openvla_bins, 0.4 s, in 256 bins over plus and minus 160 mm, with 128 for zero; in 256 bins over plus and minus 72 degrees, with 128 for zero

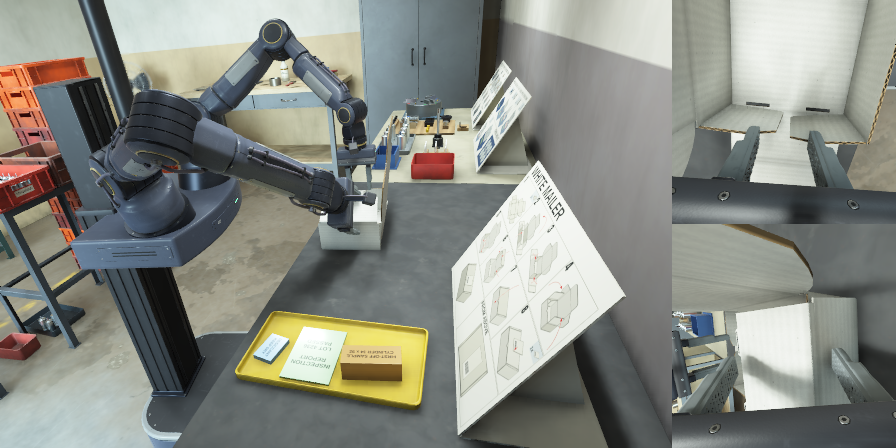R 50 -30 998, 40 19 90, -3 98 -19, 90. L 74 -117 1206, 13 88 45, -97 3 22, 46. Base. Camera 541, -9 -88 -46

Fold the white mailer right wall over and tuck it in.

128 128 128 128 128 128 158 128 128 128 128 128 128 109 128 128 128
